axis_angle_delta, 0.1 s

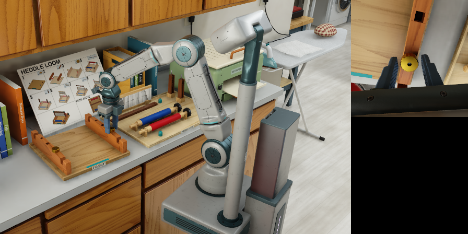R 522 76 92, 1 0 -100, 2 -100 0, 37. Base. Camera -546 1293 1017, 47 -75 -47, -83 -55 5

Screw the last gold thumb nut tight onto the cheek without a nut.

position: 0.0 0.0 0.0; rotation: 0.00 0.00 1.00 7.5; gripper: 0.0
base: 0.0 0.0 0.0
